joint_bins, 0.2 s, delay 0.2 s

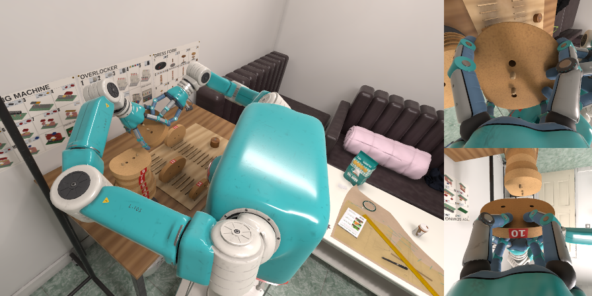R joints 40 59 -17 132 85 -66 -39, 409 -147 431, 37 74 -57, -43 68 60, 29, tips 0 -21 123, 21 0 123, 0 22 123, -23 0 122. L joints 86 17 -55 70 -71 80 -5, 427 -110 404, -29 -54 -79, 35 -83 44, 126, tips 0 74 121, 77 0 119, 0 -75 120, -71 0 123. Torso joints 530. Base. Camera 58 477 917, 13 -75 -65, -95 -28 13

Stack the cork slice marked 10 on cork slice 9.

120 140 143 132 142 127 127 97 128 121 127 135 128 127 128 135 127 122 128 128 128 128 128 128 128 128 128 245 128 128 128 128 128 128 128 128 128 128 128 128 128 128 128 128
